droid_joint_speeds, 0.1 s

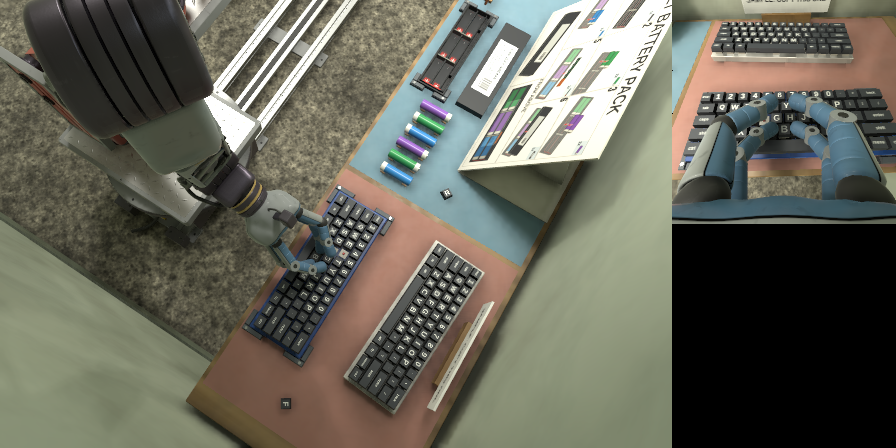R joints 31 57 139 -26 -68 80, 664 -165 56, 80 -1 -59, -1 -100 2, 11, tips 18 -13 147, 18 13 146, -18 15 147, -18 -15 146. Torso joints 546. Camera 771 -305 926, -13 23 -97, 84 54 2

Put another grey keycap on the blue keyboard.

[0.00, 0.00, 0.00, 0.00, 0.00, 0.00, 0.87, 0.000, 0.000, 0.000, 0.000, 0.000, 0.000, 0.000, 0.000, 0.000, 0.000, -0.012, -0.001, 0.000]
